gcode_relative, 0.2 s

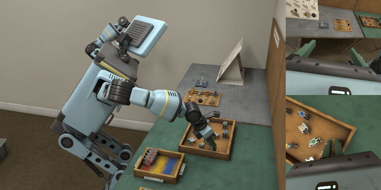R 582 -484 51, 50 18 -84, 35 -94 0, 12. L 252 513 301, 72 -41 -56, -50 -86 -1, 110. Base. Camera 307 -1694 791, -3 92 -38, 100 3 -1

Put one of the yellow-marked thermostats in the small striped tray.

T1 G91 G1 X4.7 Y4.1 Z0.5
